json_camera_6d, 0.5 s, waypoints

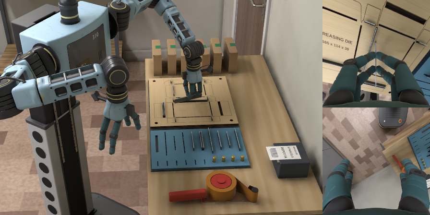R -120 83 1434, 1 82 57, 53 -49 69, 112, tips 19 -66 131, 19 66 131, -19 66 131, -19 -66 131. L 138 -56 2144, 2 82 57, 36 53 -77, 0, tips 19 5 130, 19 -7 130, -19 -7 130, -19 5 130. Base. Camera 2056, -2 -82 -57
{"right": {"position": [-0.120, 0.083, 1.434], "rotation": [-0.847, -0.296, 0.442, 0.532, -0.493, 0.689], "gripper": 0.112, "thumb": [0.019, -0.066, 0.131], "index": [0.019, 0.066, 0.131], "middle": [-0.019, 0.066, 0.131], "ring": [-0.019, -0.066, 0.131]}, "left": {"position": [0.138, -0.056, 2.144], "rotation": [0.934, -0.218, 0.284, 0.358, 0.530, -0.769], "gripper": 0.000, "thumb": [0.019, 0.005, 0.130], "index": [0.019, -0.007, 0.130], "middle": [-0.019, -0.007, 0.130], "ring": [-0.019, 0.005, 0.130]}, "base": [0.000, 0.000, 0.000]}

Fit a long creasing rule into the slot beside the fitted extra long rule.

{"right": {"position": [-0.120, 0.082, 1.434], "rotation": [-0.847, -0.295, 0.442, 0.531, -0.493, 0.689], "gripper": 0.112, "thumb": [0.019, -0.066, 0.131], "index": [0.019, 0.066, 0.131], "middle": [-0.019, 0.066, 0.131], "ring": [-0.019, -0.066, 0.131]}, "left": {"position": [0.150, -0.083, 2.202], "rotation": [0.999, -0.038, 0.027, 0.044, 0.575, -0.817], "gripper": 0.000, "thumb": [0.019, -0.009, 0.122], "index": [0.019, 0.014, 0.117], "middle": [-0.019, 0.017, 0.117], "ring": [-0.019, -0.017, 0.116]}, "base": [0.000, 0.000, 0.000]}
